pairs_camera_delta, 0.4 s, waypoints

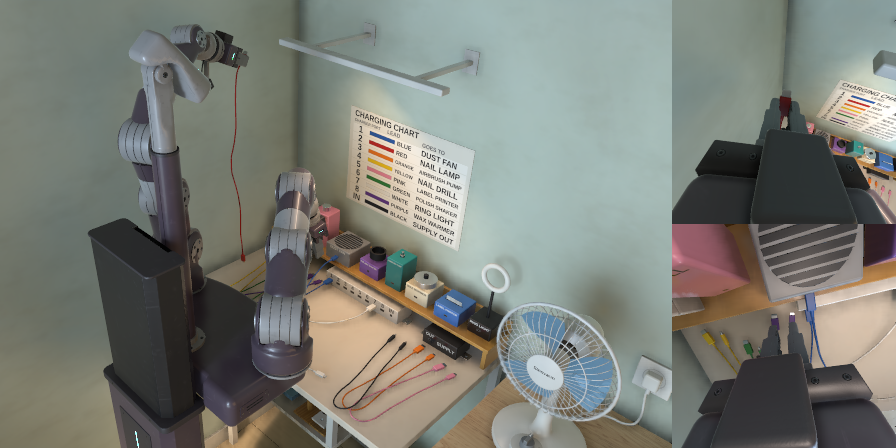R -59 82 1908, 15 75 64, 68 40 -62, 15. L -246 -422 1631, 38 -4 93, 87 36 -33, 15. Base. Camera 1154, 4 -86 -51

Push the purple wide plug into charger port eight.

R: position x=-26 y=+1 z=+12 rotation rx=-0.2 ry=+1.3 rz=+0.7 grip=+10 | L: position x=+0 y=+0 z=+0 rotation rx=+0.1 ry=+0.1 rz=+0.0 grip=-15 | base forward=+0 left=+0 turn_left=+0.0
